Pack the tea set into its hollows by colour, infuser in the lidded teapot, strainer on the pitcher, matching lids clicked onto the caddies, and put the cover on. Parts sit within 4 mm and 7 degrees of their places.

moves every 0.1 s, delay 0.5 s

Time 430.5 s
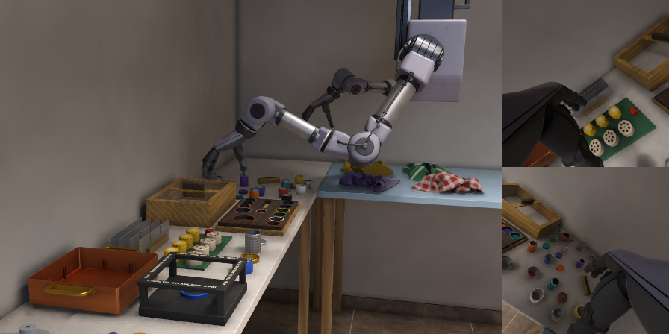C511 R573583878500600500403500523096t515488623i526605624m505606625r484606622l460602603e677543890 L484594689500600500597500477096t515512623i526395624m505394625r484394622l460398603e583574679

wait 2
Rr501490501l500498501
Rr504458494l505476507
Rr505437467l511447495
Rr503450447l512440467
Rr501479458l507463454
Rr500497480l501490466
Rr500499493l499502485
Rr500500495l500501494
R497503508t500503501i500497501m500496500
R492508521501502501500t500507501i499493501m500493500
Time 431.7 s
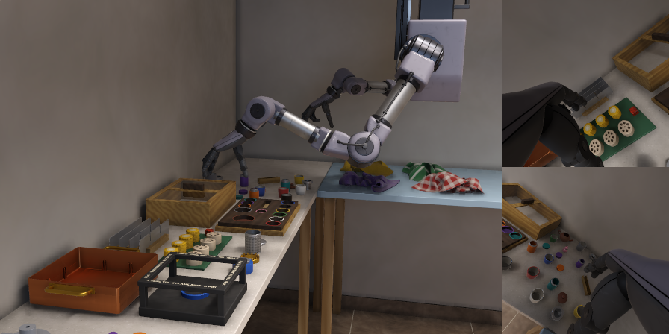C511 R573583878500600500403500523096t515488623i526605624m505606625r489540580l473539586e677543890 L485594689500600500597500477096t515512623i526395624m505394625r484394622l460398603e583574679

R488513533502503502500t500510501i499490501m500490500
R487518539502503503500t500511501i499490500m500490500
R488523542502502502500t500510500i499490500m500489500
R488528543502503502500t500510500i499490500m500489500
R489533541t500504500i500499500m500498500r500500499l500500499
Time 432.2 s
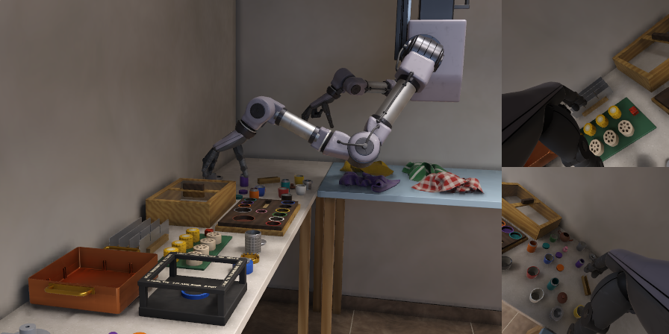C511 R572583880500600500403500523096t515489623i526604625m505604625r489540567l473538560e677545889 L485594689500600500597500477096t515512623i526395624m505394625r484394622l460398603e583574679

R490537538501502501500t501518499i499492500m500492499r500500497l500500498
R491542534t500502500i500499500m500498500r500500499l500500499
R491547528t500505500i500498500m500496500
R492548519500499499500t499495500m500500501r500500502l500500501
R492548511
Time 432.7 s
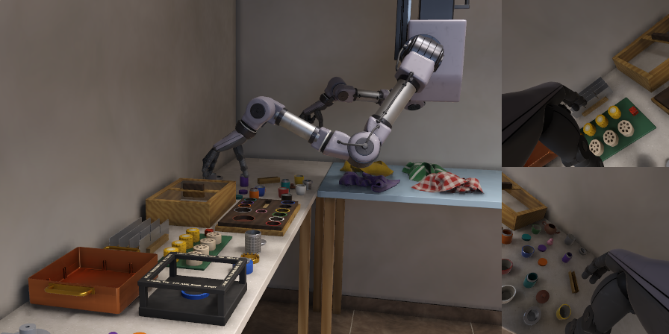C511 R565595901497600503404496529066t515506625i524587626m505587625r489540566l473538560e671559882 L484594689500600500597500477096t515512623i526395624m505394625r484394622l460398603e583574679

R492546504500498499500m500501500
R492545498499497498500
R492539494499497498500t500499500
R492534492499497499500
R495524492500498499500
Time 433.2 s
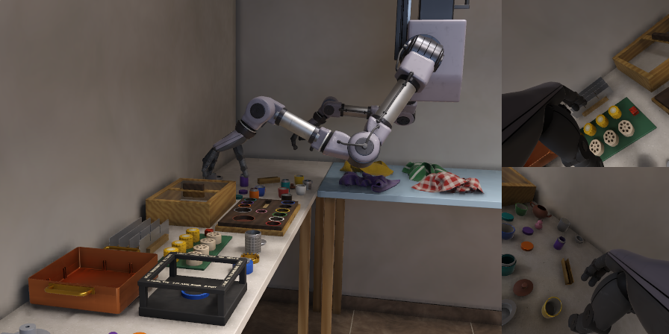C511 R561618915497600502404497529058t515511625i524585626m505584626r489540566l473538559e658572871 L485594689500600500597500477096t515512623i526395624m505394625r484394622l460398603e583574679

hold
hold
hold
hold
R500500500
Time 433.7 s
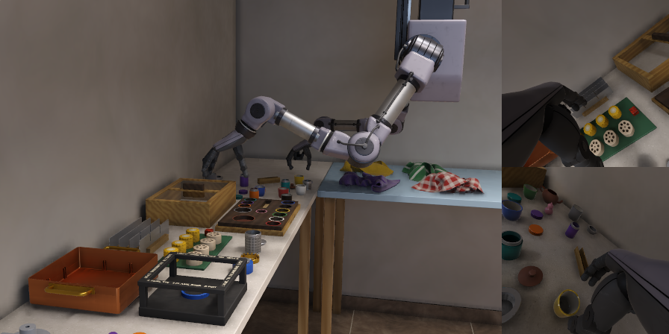C511 R557639913500600500403500524060t515509624i524585626m505585625r489540566l473538559e646577863 L484594689500600500597500477096t515512623i526395624m505394625r484394622l460398603e583574679

R500502500t500502500i500499500m500498500
R500509501t500505500i500496500m500494500
R499516501t500509500i499492500m500491500
R499517500t500511500i499490500m500490500
R499513499t500511500i499489500m500489500
R500508500t500510500i499493500m500495500
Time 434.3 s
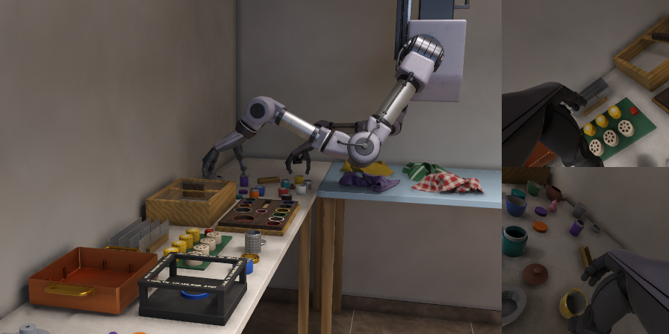C511 R557640913500600500403500524060t515510624i524585626m505584625r489540566l473538559e646578863 L484594689500600500597500477096t515512623i526395624m505394625r484394622l460398603e583574679

Rt500500499i500498499m500499499
Rt501504499i500497499m500499499r500500499l500500499
Rt501508498i500495499m500497499r500500497l500500497
hold
Rt501509499i500494499m500496499r500500497l500500497
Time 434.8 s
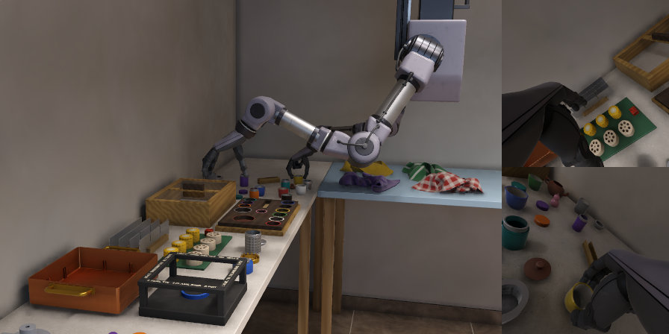C511 R556647913500600500403500524038t514520625i523573626m505572626r489540566l473538559e642578861 L484594689500600500597500477096t515512623i526395624m505394625r484394622l460398603e583574679

Rr500500497l500500498
Rr500500497l500500498
R501499500r500500497l500500498
R501494500
R500485500r500501497l500501498
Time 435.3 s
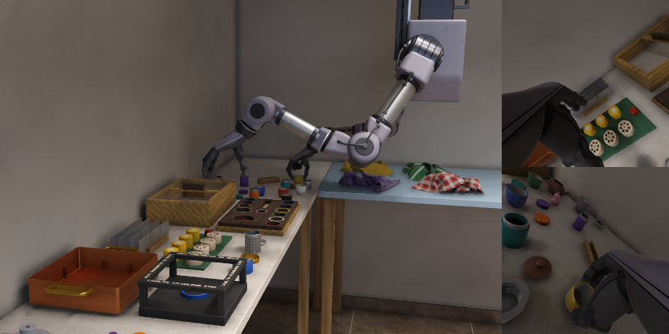C511 R556647913500600500403500524037t515521624i523573626m505572625r489540563l473538556e642578861 L484594689500600500597500477096t515512623i526395624m505394625r484394622l460398603e583574679

R498473498
R495464493500499500500
R488467479499497500500r500501498l500501499
R482474466499495500500
R476480456499494500500
